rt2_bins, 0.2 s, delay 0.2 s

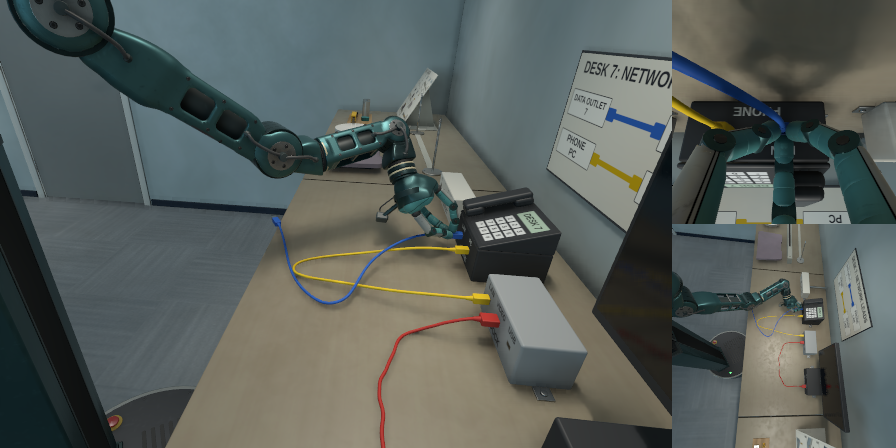R 698 -120 54, 61 -39 -69, 76 55 36, 3, tips 0 -12 152, 10 6 152, -6 3 151. Base. Camera 135 -651 434, 42 79 -46, 89 -45 3

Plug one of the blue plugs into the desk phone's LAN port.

0 129 127 128 128 128 128 255 128 128 128 128 128 128 128 128 128 128 128 128
